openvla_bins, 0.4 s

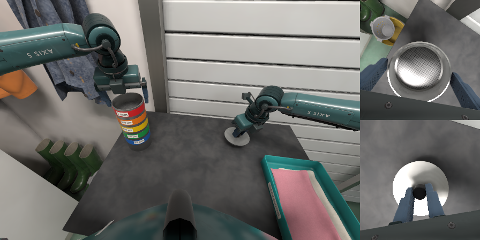R 242 54 580, -8 55 83, 94 -24 25, 21. L -174 -64 468, -5 54 84, 99 -11 13, 110. Base. Head 0 43. Camera 492, 0 -73 -68

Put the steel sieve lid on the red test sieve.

84 85 88 128 125 126 0 111 97 99 128 128 128 255 128 128 128 128 128
